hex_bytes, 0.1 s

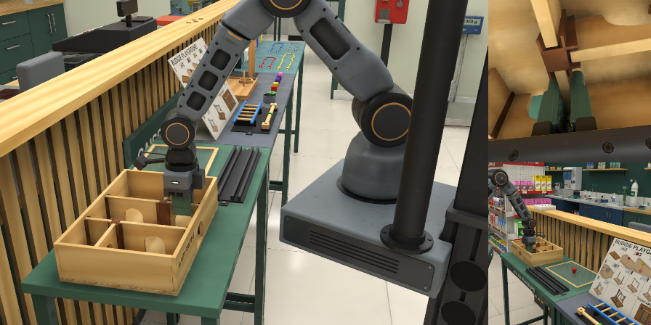R -128 531 929, 0 100 0, 17 0 99, 7. Base. Camera 600, 0 41 91, 100 -1 0

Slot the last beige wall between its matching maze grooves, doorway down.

800800800800800800CE7800800800
